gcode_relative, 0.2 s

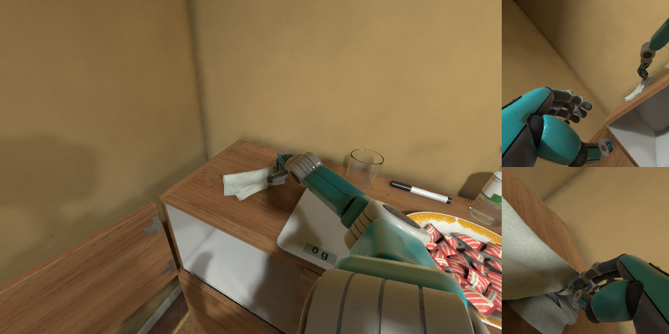R 286 -576 826, 29 -35 -89, 60 -66 46, 0, tips 11 31 78, 14 37 81, 3 40 81, -8 38 80, -18 39 73. L 290 -9 860, 8 -82 -56, -27 52 -81, 34, tips 10 -9 82, 14 -53 83, 2 -53 83, -8 -54 80, -18 -55 72. Head -60 33. Camera 97 -79 1180, 42 -73 -55, -87 -50 0

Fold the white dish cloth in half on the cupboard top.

T1 G91 G1 X0.5 Y-0.4 Z-1.5 A3.4 B3.1 C0.1 S2.6
T1 M100 (thumb) -0.4 -2.4 1.6
T1 M100 (index) 0.1 1.7 1.1
T1 M100 (middle) 0.0 1.0 1.0
T2 G91 G1 X0.0 Y0.0 Z0.0 A0.0 B0.0 C0.0 S34.6
